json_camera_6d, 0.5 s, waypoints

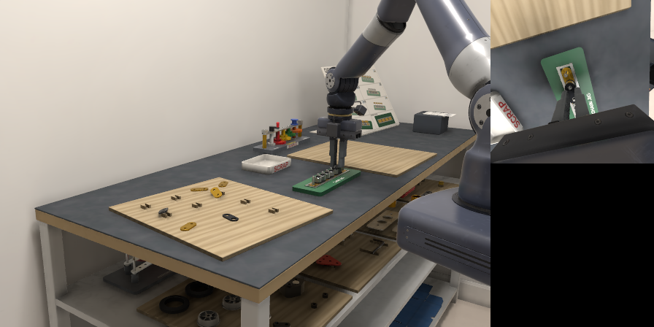R 253 -3 1347, 0 97 25, 81 15 -57, 12. Base. Camera 381, 1 -97 -25
{"arm": {"position": [0.253, -0.003, 1.347], "rotation": [0.588, -0.203, 0.783, 0.809, 0.152, -0.568], "gripper": 0.012}, "base": [0.000, 0.000, 0.000]}

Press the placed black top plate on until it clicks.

{"arm": {"position": [0.252, -0.004, 1.347], "rotation": [0.588, -0.200, 0.784, 0.809, 0.151, -0.568], "gripper": 0.012}, "base": [0.000, 0.000, 0.000]}
